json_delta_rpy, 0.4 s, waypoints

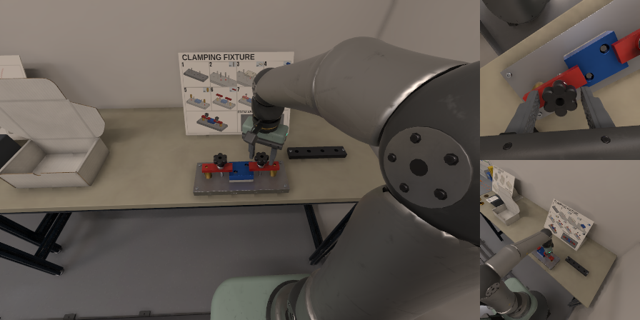R 411 68 106, 0 0 -100, 44 90 0, 51. Camera 11 147 547, 66 -2 -75, -4 -100 0

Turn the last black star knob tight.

{"arm": {"position": {"x": 0.1, "y": 0.0, "z": 0.8}, "rotation": {"roll": 0.0, "pitch": 0.0, "yaw": -0.3}, "grip": 0.26}}
